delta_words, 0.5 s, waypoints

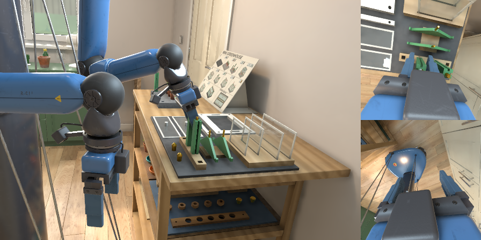R -125 348 466, 0 100 0, -5 0 -100, 94. L 68 294 813, 41 91 10, 25 0 -97, 34. Base. Camera 393, 3 33 94, 100 -8 0

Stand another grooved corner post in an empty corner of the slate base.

L right 2 down 8 tipaway 0 close 34 B500500500
